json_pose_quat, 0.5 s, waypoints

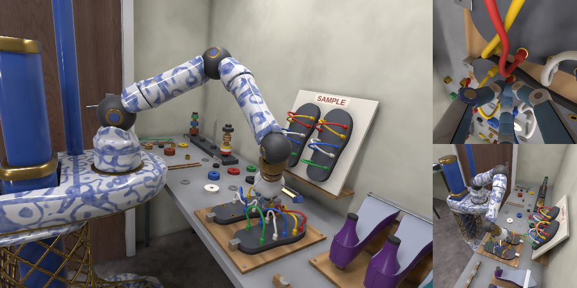R 452 -283 67, 36 36 -86, -92 26 -28, 0, tips 0 -6 148, 2 3 145, -7 7 148. Base. Camera -50 -770 451, 50 82 -29, 86 -50 9
{"arm": {"position": [0.452, -0.283, 0.067], "rotation": [0.262, -0.606, 0.751, 0.027], "gripper": 0.000, "thumb": [0.000, -0.006, 0.148], "index": [0.002, 0.003, 0.145], "middle": [-0.007, 0.007, 0.148]}, "base": [0.000, 0.000, 0.000]}

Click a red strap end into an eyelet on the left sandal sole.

{"arm": {"position": [0.450, -0.285, 0.063], "rotation": [0.155, -0.619, 0.770, 0.017], "gripper": 0.058, "thumb": [0.000, 0.030, 0.116], "index": [-0.035, -0.020, 0.101], "middle": [0.035, -0.020, 0.099]}}
